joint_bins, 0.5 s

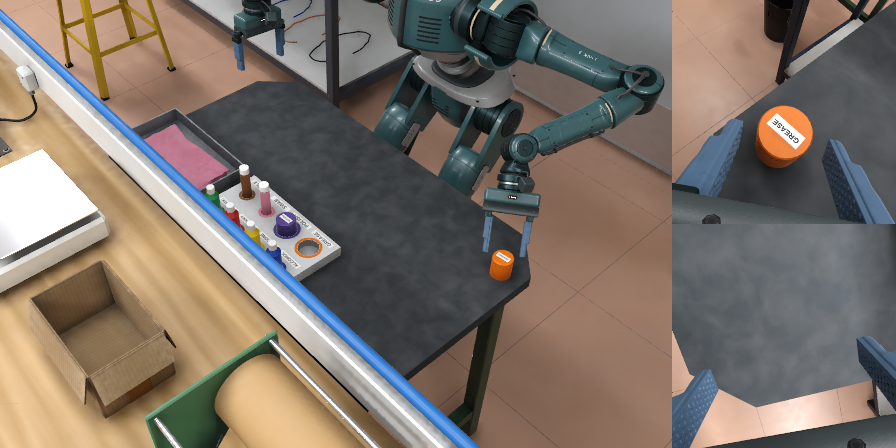R joints 115 60 -105 117 -77 84 -35, 411 -235 165, 8 9 -99, 100 0 8, 110. L joints 107 110 -122 126 -146 60 72, 370 537 58, 56 42 -71, 61 -79 0, 64. Torso joints 321. Base. Camera 1327 1142 1212, -45 -54 -71, -76 65 -1

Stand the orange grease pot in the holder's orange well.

128 128 128 128 128 128 128 255 127 117 119 113 123 117 137 148 128 128 128 128
